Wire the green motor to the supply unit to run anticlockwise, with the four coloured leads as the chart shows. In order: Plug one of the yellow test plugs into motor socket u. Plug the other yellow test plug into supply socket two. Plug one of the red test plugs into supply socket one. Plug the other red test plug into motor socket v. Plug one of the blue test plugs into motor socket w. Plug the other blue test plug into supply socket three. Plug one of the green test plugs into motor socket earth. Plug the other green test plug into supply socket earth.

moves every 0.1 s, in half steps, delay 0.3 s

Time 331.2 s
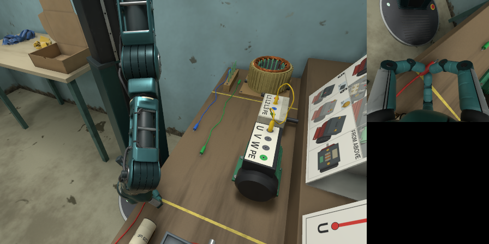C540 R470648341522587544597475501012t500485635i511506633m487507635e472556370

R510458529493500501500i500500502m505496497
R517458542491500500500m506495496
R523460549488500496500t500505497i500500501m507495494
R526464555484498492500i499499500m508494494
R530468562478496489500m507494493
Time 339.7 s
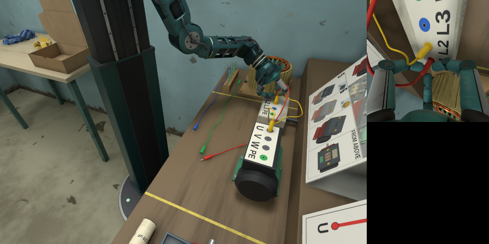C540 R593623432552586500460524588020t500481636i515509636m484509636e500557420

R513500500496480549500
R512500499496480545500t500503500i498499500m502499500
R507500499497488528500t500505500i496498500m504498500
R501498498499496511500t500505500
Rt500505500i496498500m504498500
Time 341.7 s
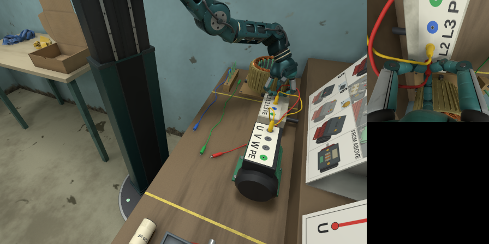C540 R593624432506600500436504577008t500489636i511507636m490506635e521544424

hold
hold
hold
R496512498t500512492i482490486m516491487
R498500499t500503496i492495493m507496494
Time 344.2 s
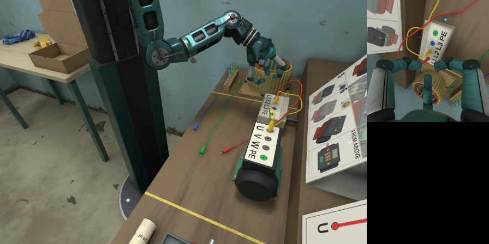C540 R573598418548587496433540563029t500477637i520511636m480511637e476563407

R408564439462496537500
R420562445468500556500
R434556452478504567500
R445550457488508570500
R452548461496510572500
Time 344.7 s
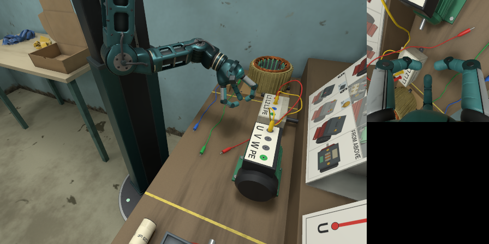C540 R546612401540587472423548541029t500477637i520511636m480511637e452560395

R454550462503510571500
R460550463509510563500
R467550464513510551500
R477544471508508533500
R486534480505504518500
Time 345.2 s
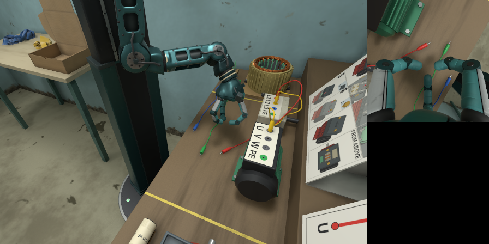C540 R531626390481592466411498545029t500477637i520511636m480511637e461562402

R495520488
R500510496502500501500
hold
R500500500
hold
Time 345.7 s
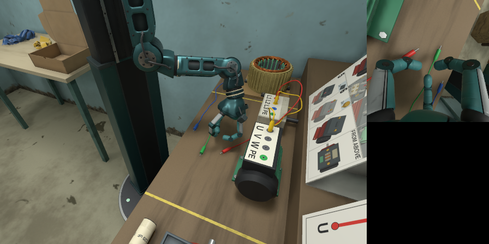C540 R526635384459587473416476548029t500477637i520511636m480511637e471563405

hold
R497500501501514489500
R495502502505532480500
R496504498510548471500
R504506496514556467500
R513506491519560467500
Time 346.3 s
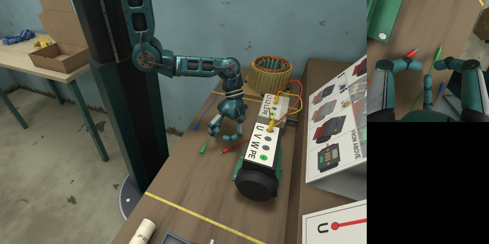C540 R526635385462590476418479553029t500477637i520511636m480511637e470563405

R519506489521562470500
R525508486524562474500
R528510485525562477500
R528512485525558481500
R525514486524552487500
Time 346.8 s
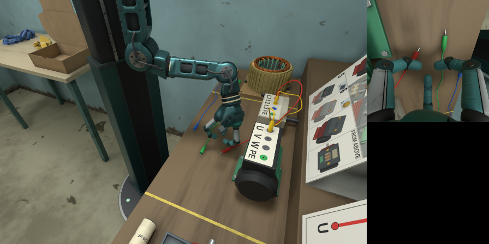C540 R529637384483598506451486586029t500477637i520511636m480511637e466563406

R521516490520540492500
R514520494515528496500
R506526496508516497500
R503530499
R497528501
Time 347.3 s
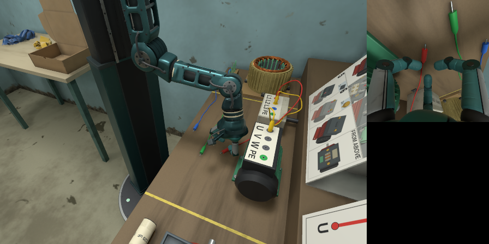C540 R536641381505595530490471595029t500477637i520511636m480511637e472563405

R499520502
R498512504
R496504509
R489502517
R484502523
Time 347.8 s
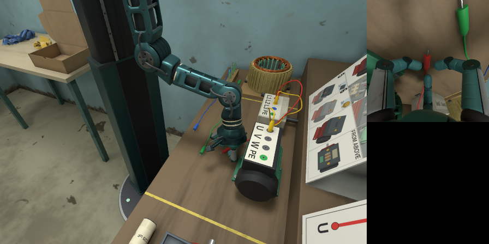C540 R536647381507595531494469595029t500478637i520511636m480511637e475563404

R481502529
R483502530
R482502527
R484502523
R488502519
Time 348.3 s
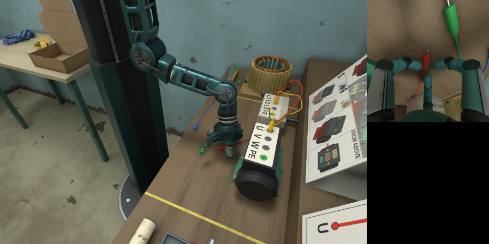C540 R534647386507595531494470595029t500477637i520511636m480511637e471563405

R493500514t500499500
R496490507
R500478500502498501500
R501462498497492501500
R500454500492484503500t500501500
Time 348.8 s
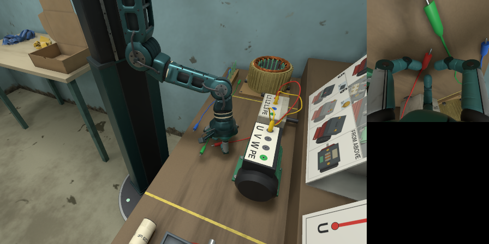C540 R531647390507595531494470595029t500477637i520511636m480511637e467563406

R501464507483468507500
R504478511475450510500
R505488512472440515500
R504494511472440520500
R503496513473440523500
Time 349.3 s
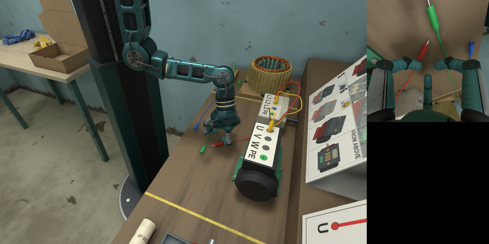C540 R531638391499597523479477595029t500477637i520511636m480511637e465563406

R501498512477440524500
R501498512481442529500
R503500513485444531500
R504500511488452530500
R503500508489460526500
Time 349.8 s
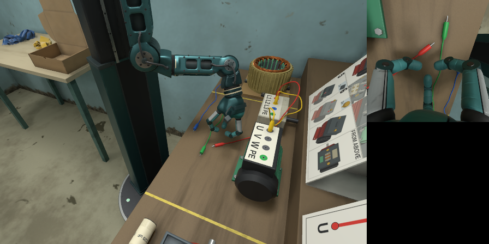C540 R531637393476597493434489574029t500478636i520511636m480511637e469563405

R502500505495470520500
R498500504497480514500
R499500502500488509500
R499500502
hold
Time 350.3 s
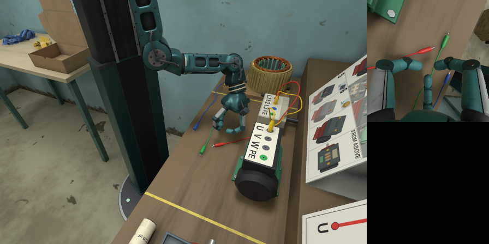C540 R531637394461588472415477548029t500478636i520511636m480511637e476563406

hold
R500506491501512498500
R497512483501522498500
R499516479501528498500
R499516479501528498500
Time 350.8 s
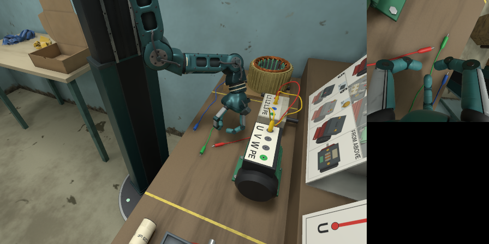C540 R531637395459586470414475545029t500478636i520511636m480511637e477563406

R499514479499528497500
R497516479499524497500
R493526479501516498500
R486534478
R484532483
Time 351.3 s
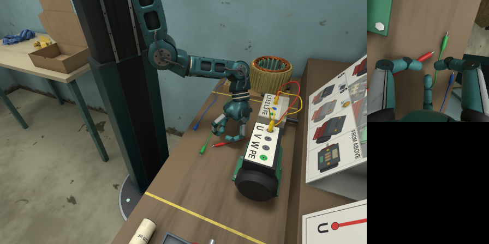C540 R530641390455587481427476564029t500478636i520511636m480511637e481562406

R488526492t500503500i498499500m503498500
R492518498t500505500i496498500m505497500
R498510499i496498500
Rt500503500i496498500m504498500
Rt500503500i496498500
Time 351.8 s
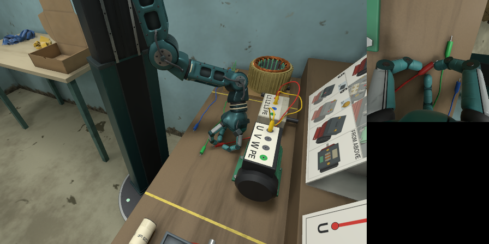C540 R527648386455588484430476568026t500479636i519511636m482510636e483562405

Rt500499500i499499499m501500500
Rt500501499i496498498m503498498
Rt500502498i495497497m504497497
hold
hold
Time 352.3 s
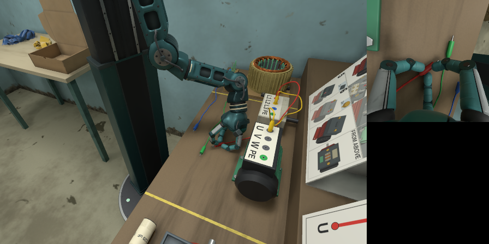C540 R528648386455588485430476567017t500483635i515509636m486508635e483562405

R497492496496500496500t500504498i495497498m506496496
R498476495490502488500m507496496
R504456493480504472500i498499500
R507442490475508456500i501500502m505496497
R509434487470512443500t500504498i500500502m506496496
R512432484468516438500t500505498i500500501m507495495
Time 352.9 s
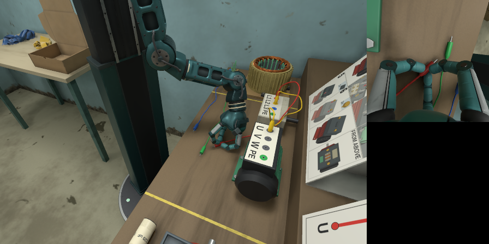C540 R527646385458589482430481568010t500485635i509505633m488507635e479563405

R518426478470524438500t500505497i499499500m507495494
R526418470476530439500m507494494
R536404462483542445500m507494494
R544392455488552452500m507494493
R552386450495560460500m507494493
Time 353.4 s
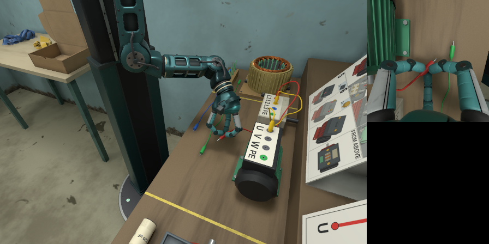C540 R531630381499592462442531576010t500485635i509505634m488507636e460562403

R553386446502562465500m507494493
R550402449503556457500m507494493
R544420451498546445500m507493493
R542440451496538440500i500500501m507493493
R541460453498532441500m507493493
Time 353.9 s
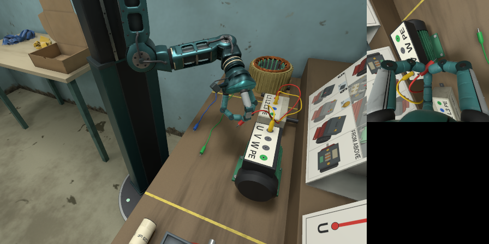C540 R543602369515586451497550586010t500485635i509505634m488507636e468563405

R536504458501524453500m507493493
R529548468501514471500t500504499i497499499m506497497
R520562481500506487500t500505498m506496496
R508554493i496498498m507496495
R503532499t500507496i496497497m509495494
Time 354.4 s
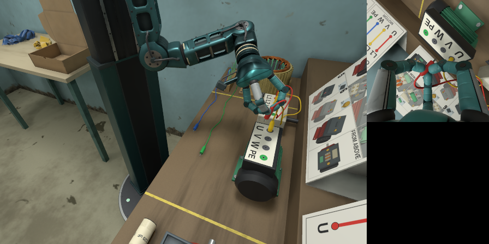C540 R554590357537573443548538579010t500485635i509505634m488507636e477563405

Rt500505498i498499500m507496496
R499502502
Rt500505497i500500501
hold
hold
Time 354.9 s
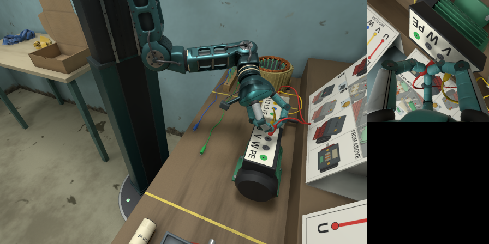C540 R557601354539571442552535578007t500486636i506504632m488507637e478563405

hold
hold
hold
hold
hold
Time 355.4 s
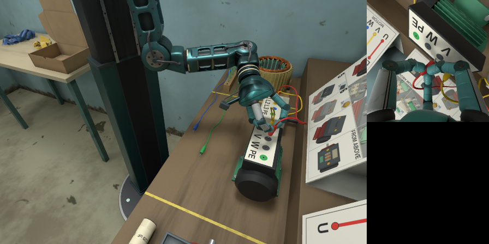C540 R557601354539571442552535578007t500486637i506504632m488507637e478563405

hold
hold
hold
hold
hold
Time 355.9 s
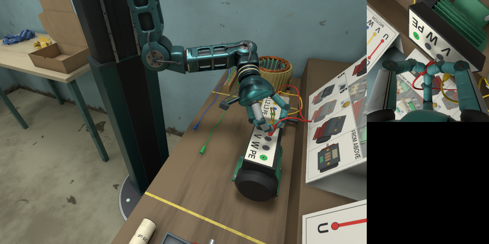C540 R557601354539571442552535578007t500486637i506504632m488507637e478563405

hold
R502502501501502498500
R503506504
R503508504501502498500
R501510503
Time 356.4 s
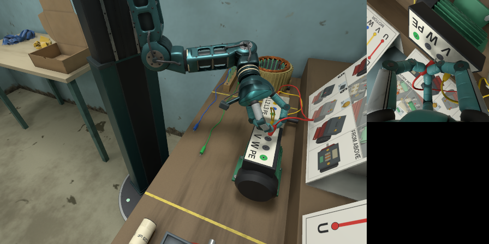C540 R557601354539571442552535578007t500486637i506504632m488507637e478563405

R500510500
R500510500
R499506502510500507500
R497502505521500512500
R495500506525500517500
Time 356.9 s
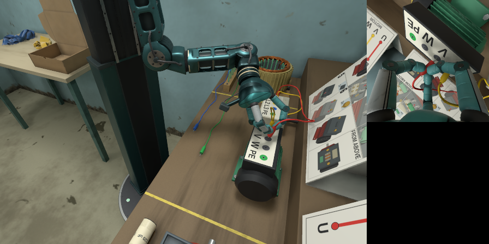C540 R558603355539571442553534577007t500486637i506504632m488507637e479563405

R494500508523500516500t500504498i501501501m505497496
R496504504514500512500t500503498i502501501
R499508502
R497510501502500501500
R499510502t500504498i499500500m506497496
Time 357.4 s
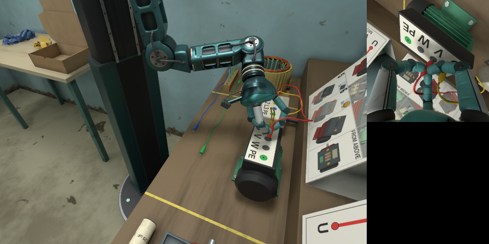C540 R557604356531583453550527582007t500486637i507504633m488507637e482562404

Ri498499499m507496496
R501506498t500505497i497498498m508496495
Rt500503498i501500500m505497497
Rt500504498i499500500
Ri499499499m506496496
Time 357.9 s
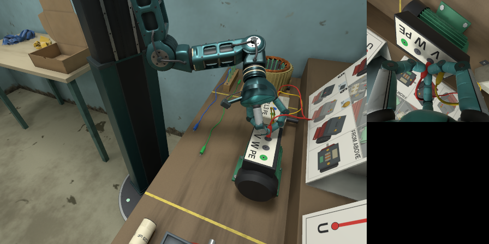C540 R556605357530585456550526583008t500486636i507504633m488507636e482562404

Rt500505497i498499498m507496495
R500504500502500501500t500507496i496497497m510494493
R500502500515500510500t500511493i491495493m514492489
R501500498527500518500i490494492m516491488
R501504498522500515500t500512492m517490487
R500508500t500513492i489494492
